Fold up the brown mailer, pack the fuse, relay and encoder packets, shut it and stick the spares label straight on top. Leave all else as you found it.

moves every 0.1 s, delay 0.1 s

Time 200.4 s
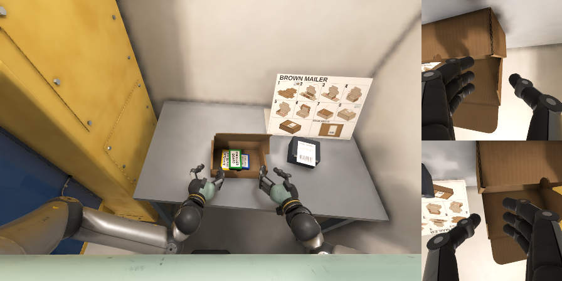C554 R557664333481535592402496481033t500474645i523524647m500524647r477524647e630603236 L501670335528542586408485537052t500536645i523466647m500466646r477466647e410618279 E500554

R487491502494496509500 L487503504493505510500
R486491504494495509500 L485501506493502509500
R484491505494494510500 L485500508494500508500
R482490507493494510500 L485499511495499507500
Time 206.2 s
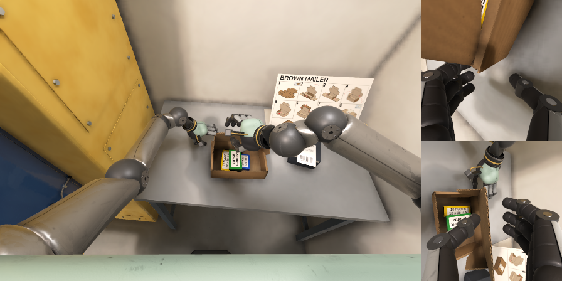C554 R521623348460567563503432573033t500474645i523524647m500524647r477524647e621594282 L501686384553584513419554480052t500536645i523466647m500466646r477466647e450610299 E500554

R499498498
hold
hold
hold
R498506498506499500500t500503500i500496500m500496500r500496500
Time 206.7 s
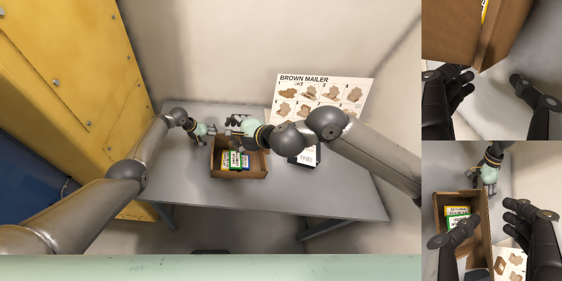C554 R521623348460567563503432573033t500474645i523524647m500524647r477524647e621593282 L501686384553584513419554479052t500536645i523466647m500466646r477466647e450610299 E500554

R497514498511499500500t500505500i500495500m500495500r500495500e508524461 L499499497
R500517498512500499500i500495500m500495500r500495500e506529453 L500498496
R502515501513500499500t500502500i500499500m500499500r500499500e501528453 L500498496
R502513505514500499500t500508498i500496499m500496499r500496499e495528457
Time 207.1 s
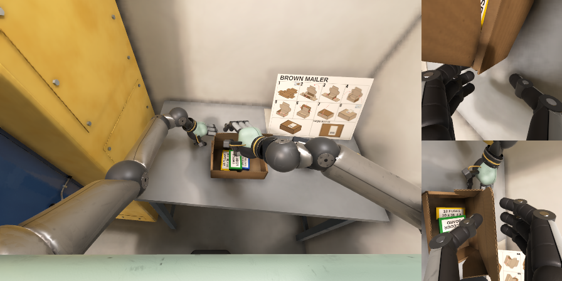C554 R520628348459557571502423563025t500478645i523520647m500520647r477520647e623602270 L501686384553584513419554480052t500536645i523466647m500466646r477466647e450610298 E500554

R501512508515500499500t500502500i500499500m500499500r500499500e488529462 L499500497
R500510509517500499500t500505498i500497499m500497499r500497499e483528467 L499499497
R501508508518501499500t500499500i500500501m500500501r500500501 L500499497
R501505504512501499500t500499500 L500499497
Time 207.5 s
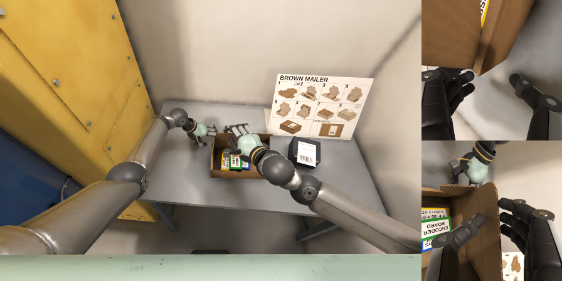C554 R520633353459540582501410545019t500482644i523519646m500518646r477518646e619613253 L501686383553584513419554479052t500536645i523466647m500466646r477466647e450611298 E500554

Rt500498501m500501500
hold
hold
Ri500497499m500498500r500497499
Rt500504500i500494499m500496500r500494499
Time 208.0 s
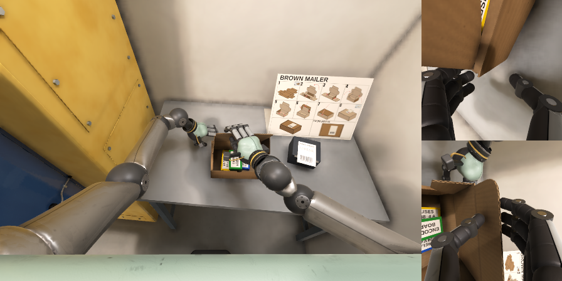C554 R521633354460535585501408538021t500480645i523519647m500519646r477518647e616616250 L501686383553584513419554479052t500536645i523466647m500466646r477466647e450611297 E500554

hold
Ri500495500m500495500r500495500 Li500499500
Rt500504500i500501500m500495500r500496500
R500500499501500500500t500504500r500496500
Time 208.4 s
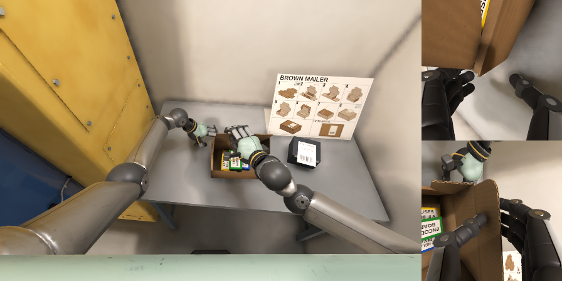C554 R521633354460535585501408538013t500483644i523514647m500514646r477513646e616616250 L501686383553584513419554479052t500536645i523466647m500466646r477466647e450611297 E500554

Rm500495500r500495500
R499499498t500499500m500495500r500495500
Rm500495500r500495500
Rm500495500r500496500
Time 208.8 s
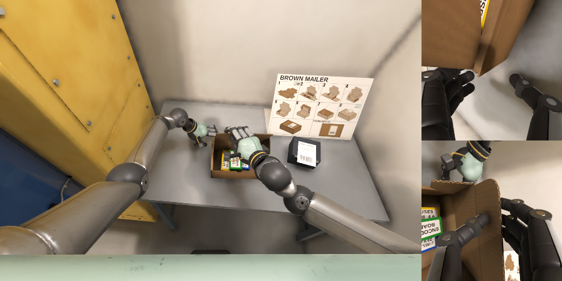C554 R521633353460534585501407537006t500485645i523517647m500509647r477508647e616616250 L502686383553584513419554479052t500536645i523465647m500466646r477466647e450611297 E500554

Rt500503499i500497499m500498499r500499499
Rt500513495i500493497m500494497r500495497
Rt500521491i500488496m500490495r500491496
Rt500516493i500491497m500492496r500494497
Rt500515493i500490497m500491496r500495498
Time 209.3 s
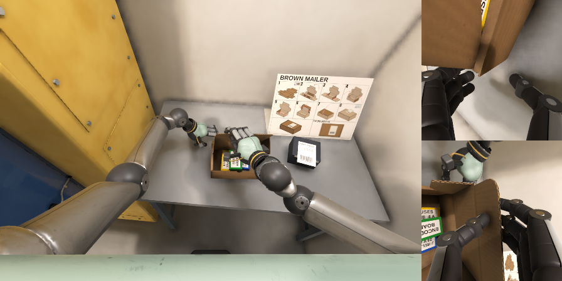C554 R521633353460534585501407538001t500488643i523515646m500507646r477502644e616616250 L502686383553584513419554479052t500536645i523465647m500466646r477466647e450611297 E500554

Rt500516492i500489496m500489495r500495497
Rt500518490i500488495m500488494r500493496
hold
Rt500519490m500487494r500493497
Ri500488496
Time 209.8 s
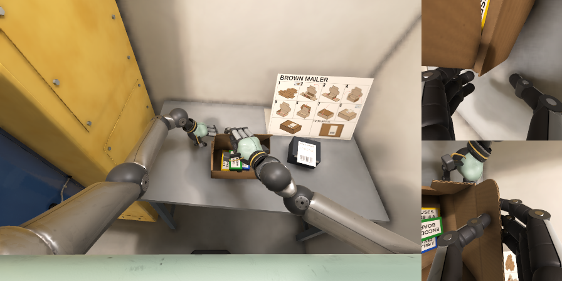C554 R521633353460534585501407538000t500489643i523514646m500507646r477501644e616616250 L502686383553584513419554480052t500536645i523465647m500466646r477466647e450611297 E500554

R499499499501500500500
R499501498506500500500
R499504496512500499500
R499506495515500499500
R499507496516500499500
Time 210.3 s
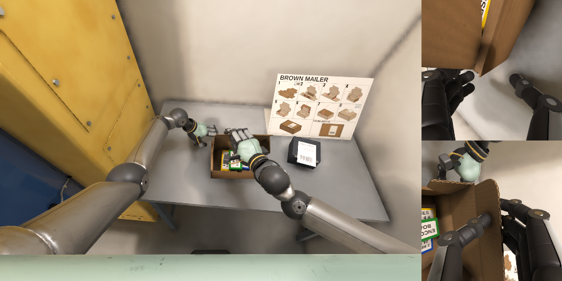C554 R521634353460527588501405530000t500490643i523514646m500507646r477501644e615618247 L501686383553584513419554479052t500536645i523465647m500466646r477466647e450611297 E500554

R499508497515500499500
R500509498514500498500 Li500501500
R499512496509500498500t500518491i500486494r500492496
R499516495
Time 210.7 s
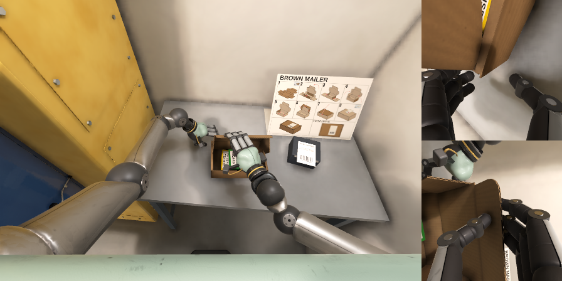C554 R521636352460507591501400508000t500490643i523514647m500507646r477502645e611621243 L501686383553584513419554479052t500536645i523465647m500466646r477466647e450611298 E500554

R499517495t500515493m500485493r500490495
R499518497t500513494i500485494r500488494 L499499499500500500500
R499519500
R499520502t500513493i500487495m500486494r500489495 L500500498
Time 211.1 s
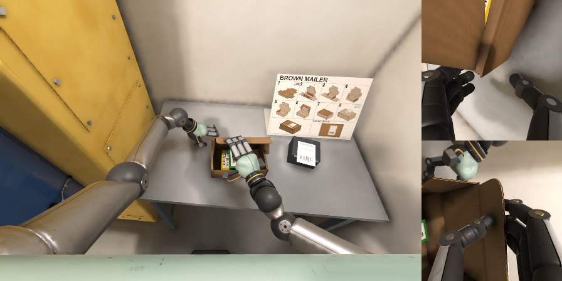C554 R521641350460504592501400505000t500495640i523515647m500509647r477505646e610622241 L501686384553584514419554479052t500536645i523466647m500466646r477466647e450611299 E500554

R499523503
R499524503
R499523504
R499521503
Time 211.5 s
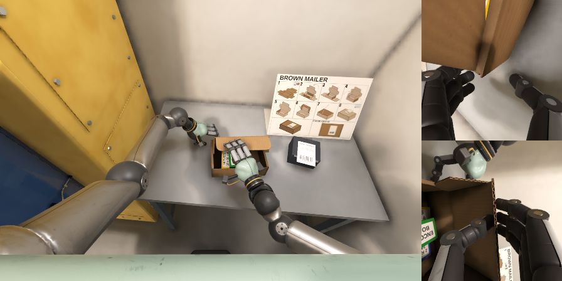C554 R521647350461503592501400504000t500496640i523512646m500511648r477512648e608623240 L501686384552584514419554478052t500536645i523466647m500466646r477466647e450611299 E500554

R499515502 Li500500499
R499511502497499500500
hold
hold
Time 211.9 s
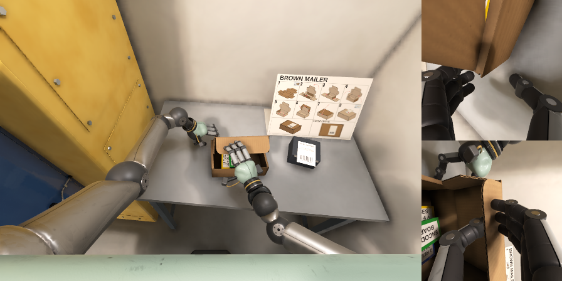C554 R521650351461502592500400502001t500493642i523508644m500512648r477515649e606624240 L501686384552584514419554478052t500536645i523466647m500466646r477466647e450611299 E500554

R498510498t500512493i500496498m500487495r500483494 Li500499500
R498513494t500504498i500499499m500495498r500494498
R498515495t500499500i500501500m500501500r500500501
R498515500r500500501
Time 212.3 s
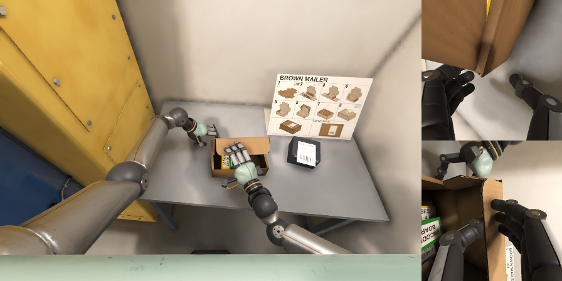C554 R521651349461502592500400502003t500493643i523508644m500512648r477516648e606624239 L501686384552584514419554478052t500536645i523466646m500466646r477466647e450611298 E500554

R498514503t500499500i500501500r500498500
R498513505m500497499r500495499
R498513505t500498499i500502500m500497498r500494498
R498513505t500493500i500507500m500500497r500493497
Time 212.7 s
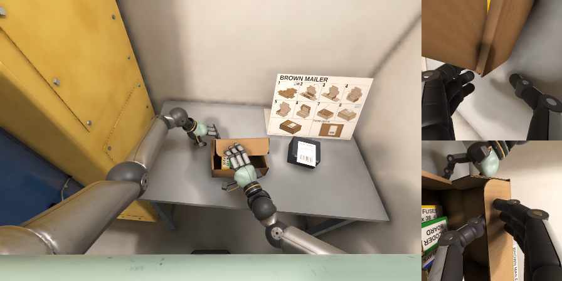C554 R521655349461502592501400503013t500490644i523511645m500520650r477528651e605625238 L501686384552584514419554478052t500536645i523466646m500466646r477466647e450611298 E500554

R498512504t500487500i500513501m500502496r500493496e499500508
Rt500481500i500515501m500503495r500491494
R498500499t500481500i500515501m500506496r500491494
R498490494t500485501i500513501m500510498r500491495
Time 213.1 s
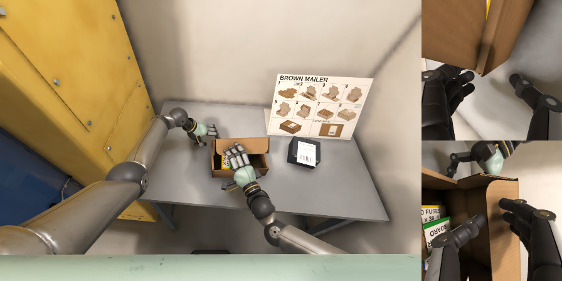C554 R521658350461503592501400503028t500479644i523521646m500525647r477537649e604626240 L501686384552584514419554478052t500536645i523466646m500466646r477466647e450611298 E500554

R499483492t500490501i500510501m500512499r500493496
R499479492t500495501i500506500m500508501
R499478494494500500500i500502500m500503502r500498499
R499476495488500501500m500499502r500502501
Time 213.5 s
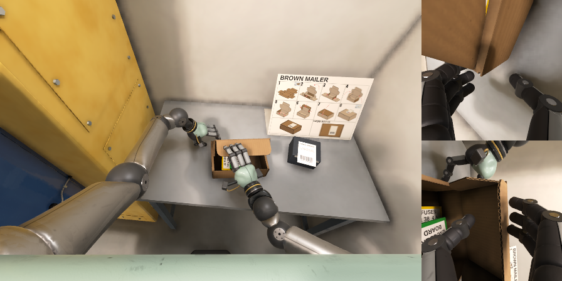C554 R521652347460505592500400505053t500465645i523534647m500535645r477530644e608624238 L501686383553584513419554479052t500536645i523465646m500466646r477466647e450611297 E500554

R499474492485500501500r500505503
R498473489485500500500
R498471491484500501500e515488511
R499471495484500501500r500501501e514487518
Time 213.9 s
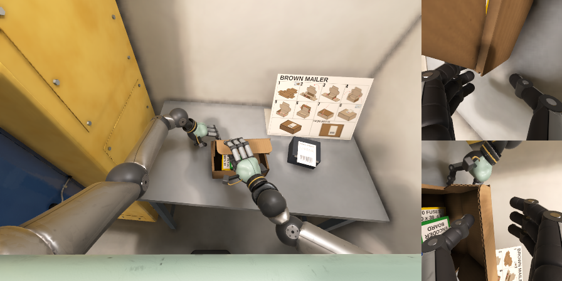C554 R521641344460523589501403525053t500464645i523535647m500535646r477533646e614619238 L501686383553584513419554479052t500536645i523465646m500466646r477466647e450611297 E500554

R499475500486500500500e512488523
R500479505488500500500 Li500500501
R500488504493500500500
R500495501
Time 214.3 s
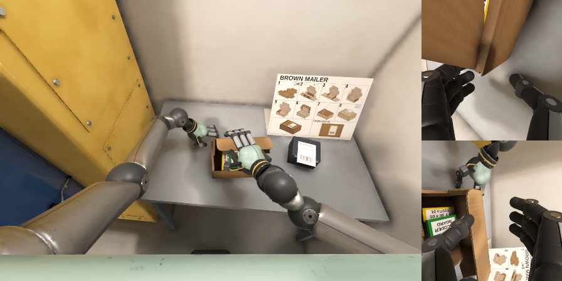C554 R520631343460541582501411546053t500464645i523534647m500534646r477534647e619614247 L501686383553584513419554479052t500536645i523465647m500466646r477466647e450611297 E500554

R499499498
Li500501499
hold
hold
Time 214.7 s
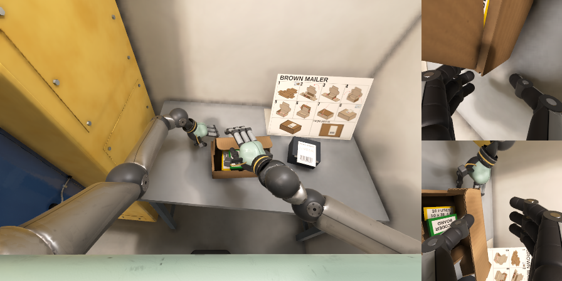C554 R521630344460543581501412547053t500464645i523534647m500534646r477534647e620613248 L501686383553584513419554479052t500536645i523465647m500466646r477466647e450611297 E500554

hold
R498500499
hold
hold
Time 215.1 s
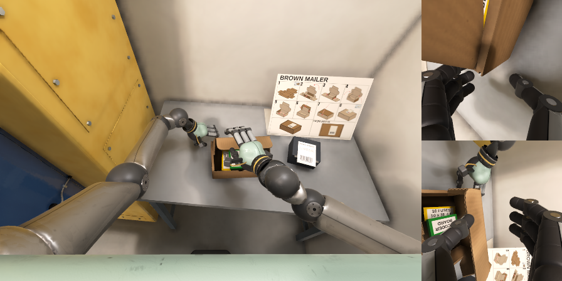C554 R521630344460543581501412547053t500464645i523534647m500534646r477534647e620613248 L501686383553584513419554479052t500536645i523466646m500466646r477466647e450611297 E500554

hold
R498496504495499501500
R499493510489497501500e514475538
R501492513487497500500e516466550
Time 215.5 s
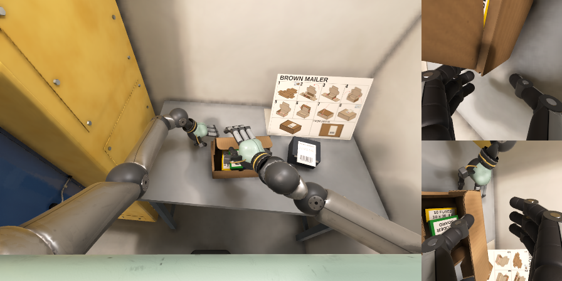C554 R520629345458546578501414552053t500464645i523534647m500534646r477534647e621612251 L501686383553584513419554479052t500536645i523466646m500466646r477466647e450611298 E500554

R503494513486497500500e510465551
R503496512485497501500e502471546
R503499512484496502500e494483537
R502503512482495503500e489491530
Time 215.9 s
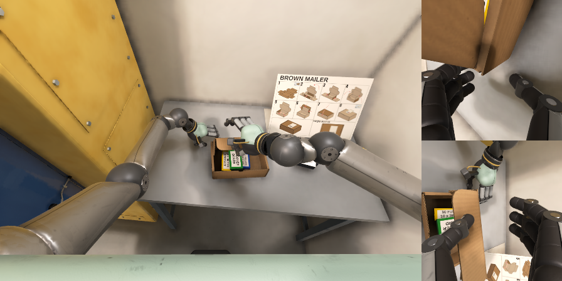C554 R521628350454561565499427568053t500464645i523534647m500534646r477534647e625598270 L501686383553584513419554479052t500536645i523466646m500466646r477466647e450611297 E500554

R501508511482495504500
R501512511483495505500
R500523505483495506500
R500534499484496507500
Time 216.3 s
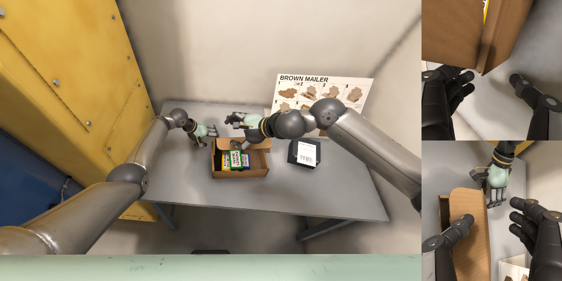C554 R522633355445572543497447585053t500464645i523534647m500534646r477534647e621595280 L501686383553584513419554479052t500536645i523466646m500466646r477466647e450612297 E500554

R500535499486497506500
R500528504488499503500
R499524501494501496500
R498522495501503490500
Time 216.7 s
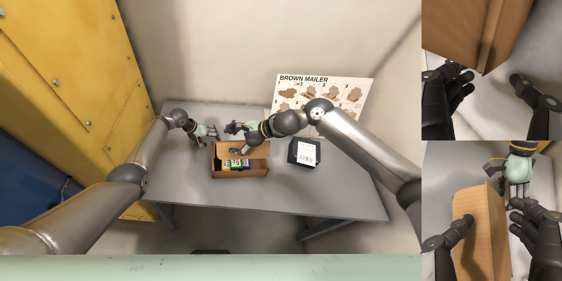C554 R521647356439575526497466594054t500463645i523534647m500534646r477534647e616598283 L501686383553584513419554479052t500536645i523466646m500466646r477466647e450612297 E500554

R498517493507504490500
R499511493510504492500
R499509494512504493500
R499509496512503493500t500502500
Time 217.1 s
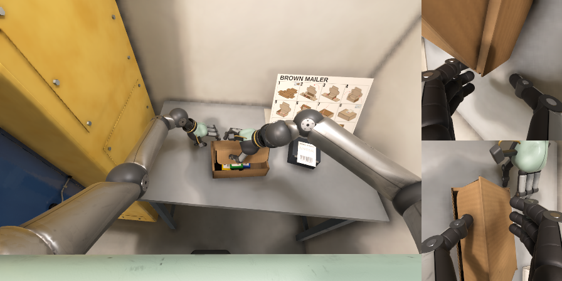C554 R521653353451580535497458591055t500462645i523534647m500534646r477534647e616601281 L501686383553584513419554479052t500536645i523466646m500466646r477466647e450611297 E500554

R499513501504502495500
R500518508495501498500t500503500
R499519508494501499500
R499517504t500504500 Li500499500
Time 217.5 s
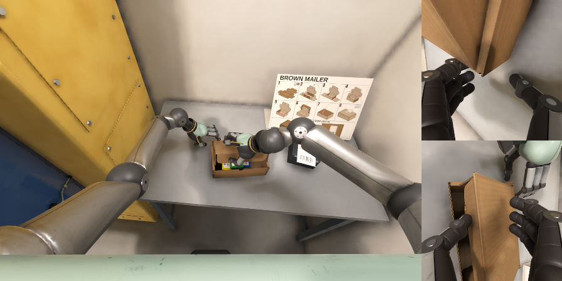C554 R521660354456582537496458591055t500462645i523534647m500534646r477534647e614604281 L501686383552584514419554479052t500536645i523466646m500466646r477466647e450611298 E500554

R500513499500500500500t500505500 Li500500501
R500510496499500500500 Li500500501
R500509494
R500509493
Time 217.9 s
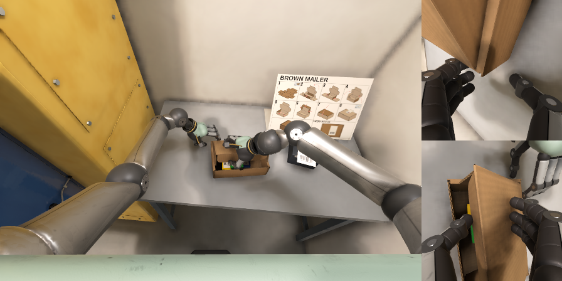C554 R521665354456583535496460591054t500463645i523534647m500534646r477538647e612605281 L501686383553584513419554479052t500536645i523465647m500466646r477466647e450611297 E500554

R500509493499501500500i500499500m500499500r500498500
R500508493497501500500t500506499i500497500m500497500r500495500
R500507494494500500500r500493500
R500506495491500500500r500491500 Li500500499
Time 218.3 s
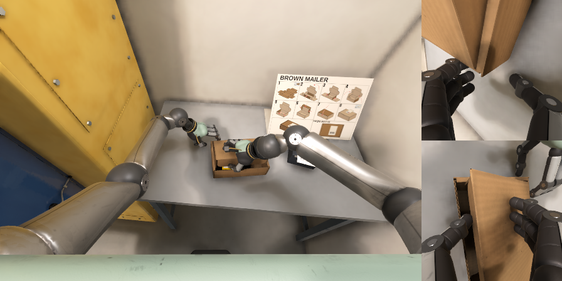C554 R521668351457584533497461592054t500463645i523533647m500534647r477542646e612606279 L501686383553584513419554479052t500536645i523465647m500466646r477466647e450611297 E500554

R500504496492500500500t500506499r500492500
hold
hold
hold
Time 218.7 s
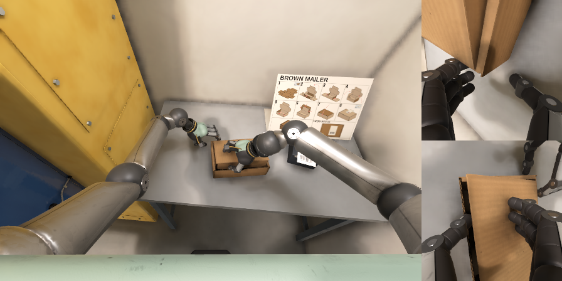C554 R521669350457586527496468595052t500463645i523532647m500533647r477544646e610606281 L501686383553584513419554479052t500536645i523465646m500466646r477466647e450611297 E500554

hold
R500501498496501500500
R500501498493501500500t500502500i500503500m500502500r500493500
R500501498491500500500t500492500i500512500m500511500r500500501
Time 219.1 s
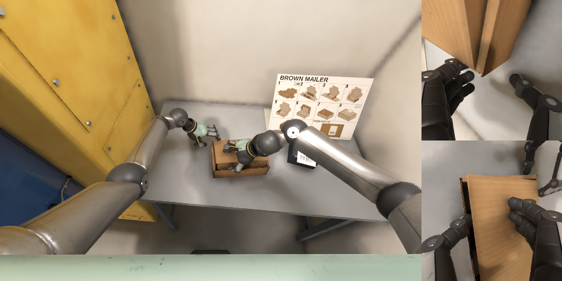C554 R521669350457586525497470595053t500463645i523532647m500533647r477545646e610606282 L501686383553584513419554479052t500536645i523465646m500466646r477466647e450611297 E500554

R500502497491500500500t500484500i500519500m500518500r500506500
R500503497491501500500t500484500i500518500m500518500r500507500
R500503496492500500500r500507500e492496512
R500506494495500500500r500504500e495497507
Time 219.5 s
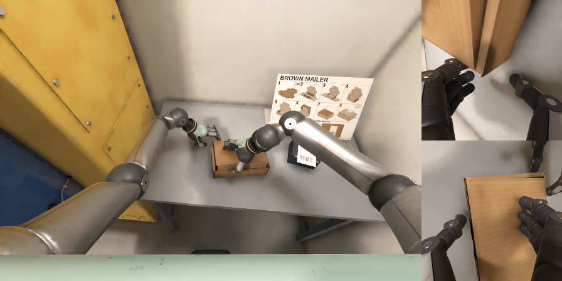C554 R522669349457589515497481598082t500450645i523549647m500549647r477552646e607605286 L501686383553584513419554479052t500536645i523465646m500466646r477466647e450611297 E500554

R499508494t500497500
R500510493
R500510494i500501500
R500509494r500496502 Li500501501
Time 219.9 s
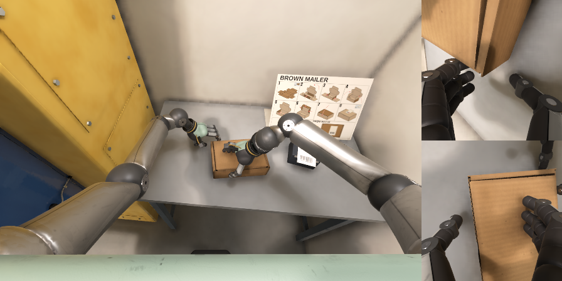C554 R522673347457589513497484599090t500446645i523552647m500553647r477558646e607605286 L501686383553584513419554479052t500536645i523465646m500466646r477466647e450611297 E500554

R500509494
R500507494r500493502
R500509494r500490502
R500508495r500487502
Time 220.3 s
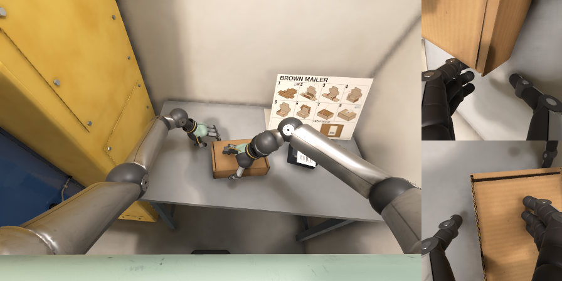C554 R522674346457589515497482598090t500445645i523553647m500553647r477562646e607606285 L501686383553584513419554479052t500536645i523466647m500466646r477466647e450611297 E500554

Rr500485502
Rr500483502
Rr500481502 Li500500499
R500506496i500499500m500499500r500489502 L499499500t500499500i500503499m500502500r500502500
R500502496t500503500i500495500m500495500r500490502 L498497504t500495500i500506499m500505500r500505500
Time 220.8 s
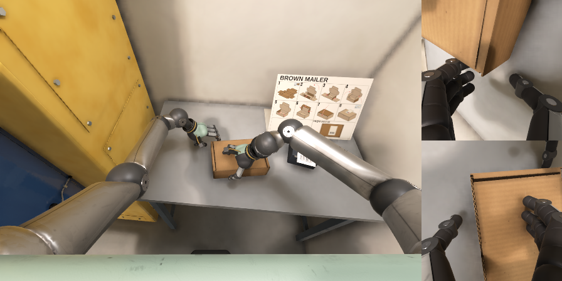C554 R522675346457589516497481598090t500445645i523553647m500553647r477562645e608606284 L502686383553584513419554479052t500536645i523466647m500466646r477466647e450611297 E500554

R500496496t500507500i500492500m500492500r500488502 L495495510501500501500t500492500i500510500m500508500r500509500
R500486497t500510500i500489500m500489500r500484502 L492495516504501504500t500489500i500511500m500511500r500511500
R499475498i500488500m500488500r500486501 L490496519507502508500t500489500i500512500m500512500r500512500
R499467499t500506500i500488500m500488500r500489500 L490496520509502512500t500489500i500512500m500512500r500512500
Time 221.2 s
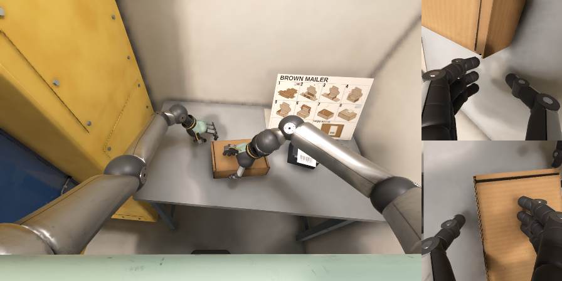C554 R522671345457589513497483599075t500452645i523544647m500544647r477550647e608605284 L499685388549586516416552482036t500528645i523475646m500475647r477475647e450608300 E500554

R499465499t500504500i500488500m500488500r500490500e504484513 L491497519511502514500t500489500i500511500m500512500r500511500
R501470502503503503500t500505500i500488500m500488500r500489500e510487504 L493498519514502515500t500490500i500505500m500505500r500505500
R503480504505506506500t500507500i500488500m500488500r500488500 L495499517515502514500t500496500i500504500m500505500r500505500
R507489505507506506500t500508500i500495500m500495500r500488500 L498499515516502512500t500496500i500502500
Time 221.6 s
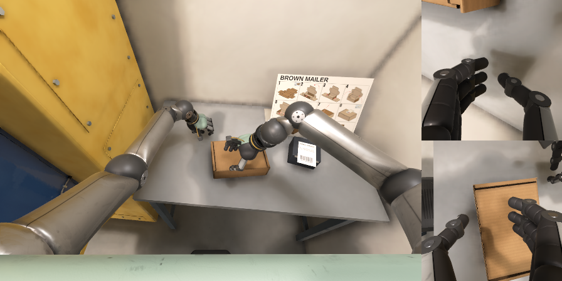C554 R522658346455588517500481598057t500456646i523531647m500531647r477539647e611600287 L496685398532590530407535493014t500517645i523486647m500486647r477486647e450607301 E500554

R510493505508505505500t500510500i500495500m500495500r500488500 L500498514517503511500t500498499r500502499
R512496504509505505500t500511500i500496500m500496500r500489500 L501498512518504509500t500493497i500504498m500504498r500504498
R513499504509505504500t500512500r500494500 L502498510519505507500t500498500i500501500m500501500r500501500
R516502504509505503500t500503499r500498500 L502497508520507504500t500498499i500502499m500502499r500501500
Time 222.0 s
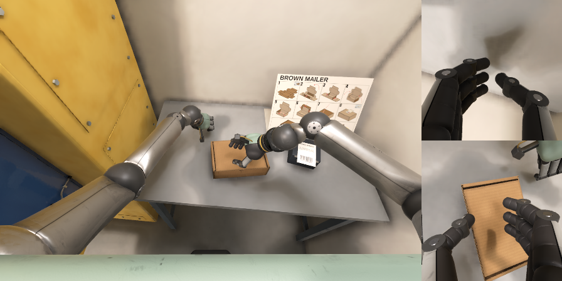C554 R527655349450581531510470595040t500466646i523524647m500524647r477525647e618600278 L495684405520583551402521505007t500513643i523489646m500489646r477489646e448611297 E500554

R516503504509505502500t500511497i500494498m500494498r500494498 L504496506520508502500t500495498i500503499m500503499r500503499
R518504503510505501500t500503500i500499500m500499500r500498500 L504494503520510501500t500502501i500499500m500499500r500499500
R519505502510504500500t500503500i500499500m500499500r500498500 L505493500519512500500t500501500i500499500m500499500r500500501
R521506501509504499500t500508498i500497499m500497499r500496499 L505492497518513498500t500498500i500501500m500501500r500501500
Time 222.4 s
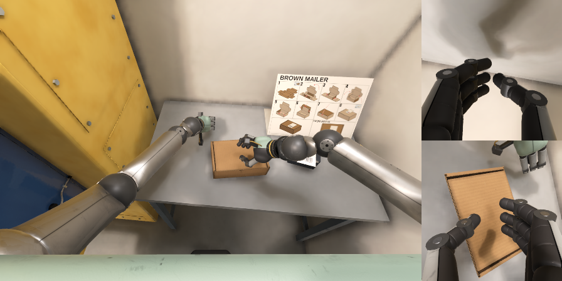C554 R535657351451574545518458589029t500474644i523520646m500520646r477521646e625600268 L498682408526566570404513524004t500511643i523490645m500490645r477490645e442616292 E500554

R520506501509505499500t500502500i500502500m500502500r500501500 L505491496517514497500t500494498i500503499m500503499r500503499
R521506500509505499500 L505490493516516497500
R522507499509505498500 L505489491514517497500t500503502i500498501m500498501r500498501
R522507498509505498500 L505488488512518496500
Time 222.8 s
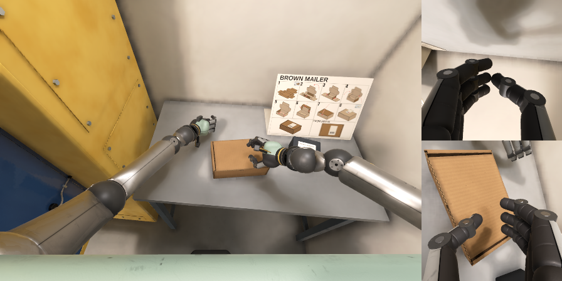C554 R544659352456568558523446581027t500477644i523521646m500521646r477522646e631598258 L501678407545546576412508547000t500508642i523492645m500492645r477492645e435619288 E500554

R522507497509505497500 L505487487510519496500
R524507497509506496500 L505486485506519496500i500498501m500498501
R524507496509506496500 L504486484503519496500r500499500
R524507495509506496500 L503488482501520497500
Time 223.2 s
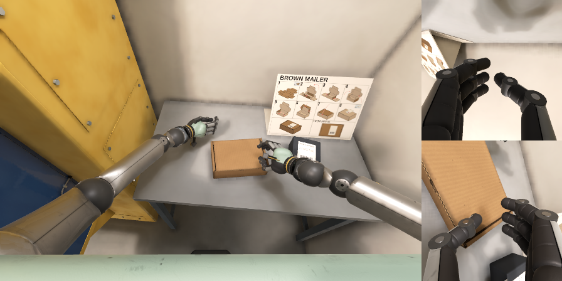C554 R555663352464562570527435571029t500476645i523522646m500522646r477522646e634596249 L504673401567534565429505570007t500513645i523489646m500489646r477489647e427617289 E500554

R524508494508507496500 L503487481499520498500
R524508494508507495500 L503488480495518500500
R524508493508507494500e499503490 L503488479493517502500
R524509491508507494500 L503488479492517503500
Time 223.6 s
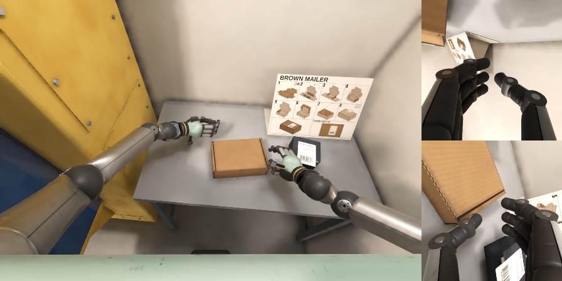C554 R567667350475555580529425560029t500476645i523522646m500522646r477522646e635596242 L506668392583535542452509587008t500513645i523488647m500488647r477488647e422610295 E500554

R525509490508508494500 L502489479490517506500
R524509489507508493500 L501489479489515509500
R524509489507508492500 L502489480489514511500
R524508489507509492500 L501490481490513514500
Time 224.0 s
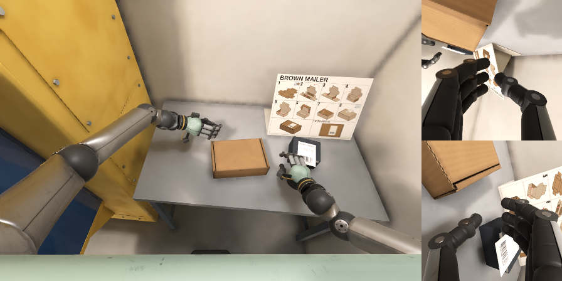C554 R578671347490547588527417548029t500476645i523522646m500522646r477522646e634598237 L508664382586548516472519594008t500513645i523488647m500488647r477488647e421600303 E500554

R523508489507509491500 L501489482491512516500
R522507489507509491500 L501490483492511519500
R521506488507509490500 L500492485494510519500
R519505488507509489500 L500494491497506513500
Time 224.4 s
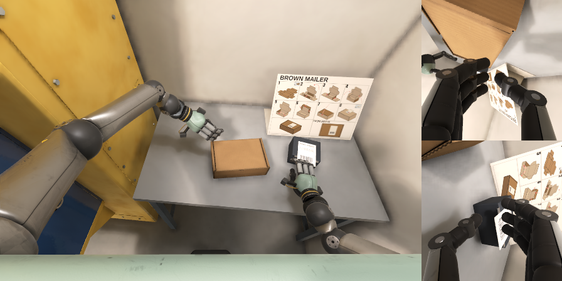C554 R589674342507538592521409536029t500476645i523522646m500522646r477522646e630604232 L508660375573569495482526595008t500513645i523488647m500488647r477488647e426588312 E500554

R517505488506509489500
R513502489506510489500
R510501490505509490500
R505501494503506494500
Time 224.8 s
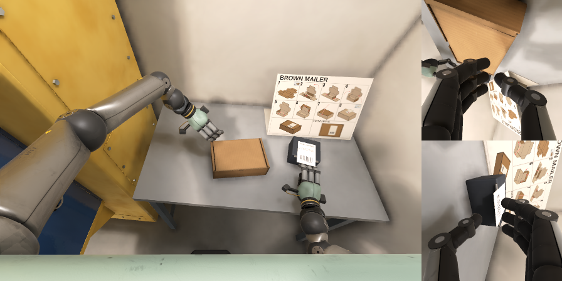C554 R597676338526527593511404525029t500476645i523522646m500522646r477522646e622612228 L508660374567574491484526595008t500513645i523488647m500488647r477488647e430583315 E500554

hold
hold
hold
hold
